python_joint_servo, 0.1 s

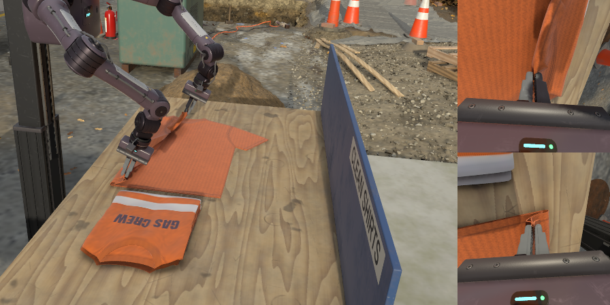R joints 60 43 -105 82 -69 -3 40, 324 -255 50, -38 1 -93, -93 1 38, 4. L joints 74 29 -116 61 -73 16 33, 440 258 98, -38 0 -92, -92 0 38, 3. Torso joints 931. Base. Camera 808 -1734 867, -8 90 -43, 99 12 5
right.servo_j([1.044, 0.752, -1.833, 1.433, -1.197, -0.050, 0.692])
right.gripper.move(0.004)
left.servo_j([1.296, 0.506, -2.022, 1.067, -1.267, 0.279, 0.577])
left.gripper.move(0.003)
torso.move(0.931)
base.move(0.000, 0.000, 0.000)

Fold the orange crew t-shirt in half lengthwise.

right.servo_j([1.039, 0.708, -1.840, 1.358, -1.211, -0.014, 0.658])
right.gripper.move(0.000)
left.servo_j([1.235, 0.378, -2.065, 0.826, -1.262, 0.366, 0.484])
left.gripper.move(0.000)
